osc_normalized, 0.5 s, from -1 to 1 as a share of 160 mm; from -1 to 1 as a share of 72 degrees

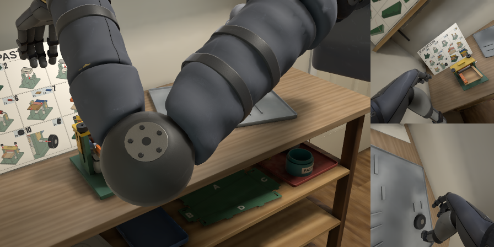R 582 -266 113, 1 -41 -91, 100 8 -2, 43, tips 16 8 125, 15 87 126, 7 43 74, -10 40 66, -21 39 60. L 427 399 360, -1 0 -100, -99 15 1, 96, tips 15 12 123, 21 -106 124, 4 -106 125, -13 -107 122, -28 -104 102. Base. Camera -183 769 619, 59 -65 -48, -75 -66 -4

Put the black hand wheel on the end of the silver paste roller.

[0.097, -0.283, -0.298, -0.230, -0.023, -0.043, -0.01, 0.000, 0.000, 0.000, 0.000, 0.000, 0.000, -0.007, 0.000, -0.001, 0.000, 0.000, 0.000, 0.000, 0.000, 0.000, 0.114, -0.249, -0.580, -0.001, -0.004, -0.077, -1.00, 0.000, 0.000, 0.000, 0.000, 0.000, 0.000, 0.000, 0.000, 0.000, 0.000, 0.000, 0.000, 0.000, 0.000, 0.000, 0.000, 0.000, 0.000]
